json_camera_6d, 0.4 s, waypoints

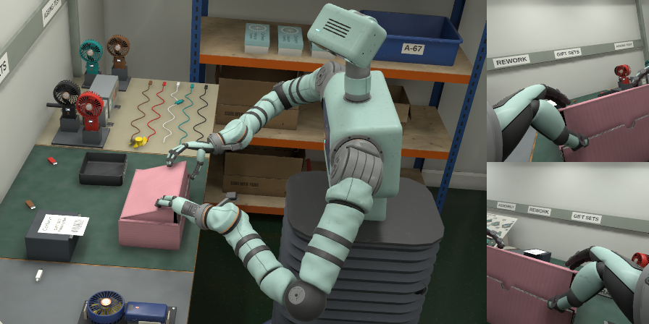R -176 21 1903, -46 86 -19, -84 -50 -21, 62, tips 11 1 104, 18 75 106, 4 77 105. L -183 122 1742, -42 18 89, 84 44 31, 62, tips 12 -1 104, 17 -74 105, 4 -77 105. Base. Camera 1162, 7 -84 -53
{"right": {"position": [-0.176, 0.021, 1.903], "rotation": [0.282, -0.064, -0.957, -0.840, -0.499, -0.214], "gripper": 0.062, "thumb": [0.011, 0.001, 0.104], "index": [0.018, 0.075, 0.106], "middle": [0.004, 0.077, 0.105]}, "left": {"position": [-0.183, 0.122, 1.742], "rotation": [0.333, -0.881, 0.337, 0.843, 0.438, 0.312], "gripper": 0.062, "thumb": [0.012, -0.001, 0.104], "index": [0.017, -0.074, 0.105], "middle": [0.004, -0.077, 0.105]}, "base": [0.000, 0.000, 0.000]}

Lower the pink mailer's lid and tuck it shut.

{"right": {"position": [-0.168, 0.029, 1.909], "rotation": [0.145, -0.083, -0.986, -0.944, -0.309, -0.113], "gripper": 0.063, "thumb": [0.013, 0.002, 0.104], "index": [0.017, 0.077, 0.105], "middle": [0.003, 0.077, 0.105]}, "left": {"position": [-0.174, 0.131, 1.746], "rotation": [0.196, -0.917, 0.347, 0.943, 0.273, 0.189], "gripper": 0.063, "thumb": [0.012, -0.001, 0.105], "index": [0.017, -0.077, 0.105], "middle": [0.003, -0.078, 0.105]}, "base": [0.000, 0.000, 0.000]}
